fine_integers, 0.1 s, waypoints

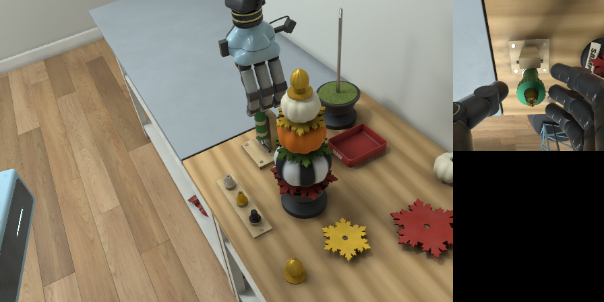R 627 428 176, -1 0 -100, 14 -99 0, 53, tips 0 -39 176, 30 36 178, 0 37 178, -30 36 178. Camera 479 -327 730, 5 73 -68, 97 -21 -15
62677,42833,17629,31314,2221,-88,5267,0,-3879,17568,3034,3609,17781,0,3718,17788,-3034,3617,17777

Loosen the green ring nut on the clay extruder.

62762,42839,17529,31035,-4663,-63,5311,0,-3839,17559,3034,3624,17760,0,3720,17787,-3034,3631,17756
